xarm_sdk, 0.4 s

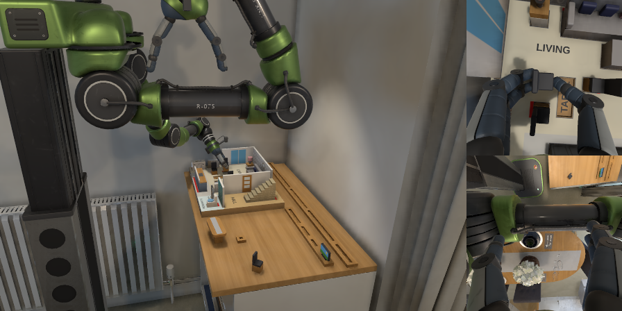R 243 -237 1540, 0 0 -100, 100 0 0, 126, tips 0 -75 146, 12 74 147, -12 74 147. L 502 629 924, 50 1 -86, 1 -100 0, 24, tips 0 21 145, 12 -21 146, -12 -20 146. Base. Camera 169 -982 1636, 21 90 -37, 97 -22 1
right.set_servo_cartesian([243.0, -236.9, 1540.1, -179.9, 0.1, 90.0])
right.set_gripper_position(850)
right.move_thumb(0.0, -74.8, 145.6)
right.move_index(11.5, 73.6, 146.7)
right.move_middle(-11.5, 73.6, 146.7)
left.set_servo_cartesian([501.7, 628.6, 924.0, -179.7, -30.2, 0.2])
left.set_gripper_position(162)
left.move_thumb(0.0, 20.6, 145.0)
left.move_index(11.5, -21.0, 146.0)
left.move_middle(-11.5, -20.1, 146.5)
base.move(0.0, 0.0, 0.0)

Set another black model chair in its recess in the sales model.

right.set_servo_cartesian([243.0, -237.3, 1540.1, -179.9, 0.0, 90.0])
left.set_servo_cartesian([503.0, 626.3, 924.3, -179.7, -30.2, 0.2])
left.set_gripper_position(61)
left.move_thumb(0.0, 9.2, 141.6)
left.move_index(11.5, -11.4, 143.1)
left.move_middle(-11.5, -9.5, 143.3)
base.move(0.0, -0.1, 0.0)
